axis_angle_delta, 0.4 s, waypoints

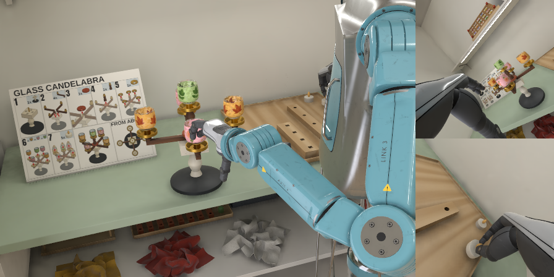R 96 -747 60, 0 0 -100, 59 -81 0, 0, tips 15 37 124, 16 57 125, 6 44 67. L 389 107 254, 38 -42 -83, -55 61 -56, 96, tips 15 12 123, 21 -106 124, 4 -106 125. Base. Camera 195 1049 763, 18 -88 -44, -98 -17 -8

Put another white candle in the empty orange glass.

right position: 6.1 3.9 5.4; rotation: 0.02 -0.01 1.00 14.9; gripper: 0.0; thumb: 0.1 0.6 -0.2; index: 0.1 -0.6 -0.2; middle: 0.0 0.0 -0.1
left position: 0.0 0.0 0.0
base: 0.0 0.0 0.0
